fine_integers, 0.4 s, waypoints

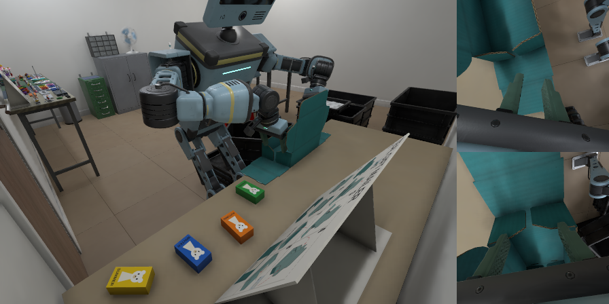R 451 -103 75, -1 34 -94, -100 -1 0, 71. L 415 202 95, 7 -49 -87, -85 43 -31, 28. Base. Camera 870 -717 478, -64 58 -50, 69 72 -5
45059,-10291,7497,-20376,20279,3651,7053,41523,20206,9506,14217,-24837,7064,2821,0,0,0

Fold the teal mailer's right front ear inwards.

45086,-10297,6851,-20433,20372,3704,7100,40265,25266,7461,18784,-18360,7864,41,-33,-28,1
